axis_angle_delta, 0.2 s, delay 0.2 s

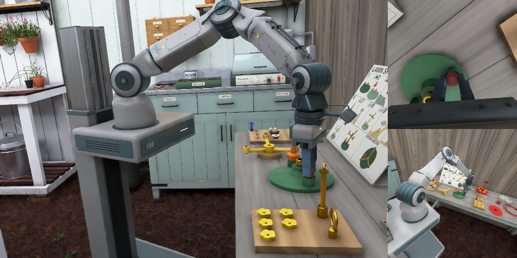R 657 -49 53, 1 0 -100, -9 -100 0, 23. Base. Camera 810 -814 365, -52 82 -25, 85 52 -7

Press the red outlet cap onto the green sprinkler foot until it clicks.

position: 0.0 0.0 -0.7; rotation: 0.04 1.00 -0.04 0.4; gripper: 0.0
base: 0.0 0.0 0.0
